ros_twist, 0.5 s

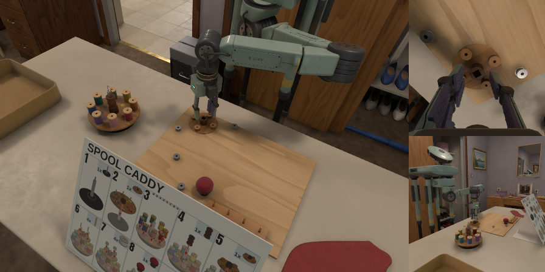R 550 -17 63, 0 -1 -100, 85 -53 0, 43. Base. Camera 1168 325 709, -60 -32 -73, -52 85 5

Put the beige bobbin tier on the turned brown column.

twist: {linear: {x: 0.001, y: -0.001, z: -0.020}, angular: {x: 0.00, y: 0.00, z: 0.00}}
gripper: {position: 0.043}
cmd_vel: {linear: {x: 0.000, y: 0.000}, angular: {z: 0.000}}
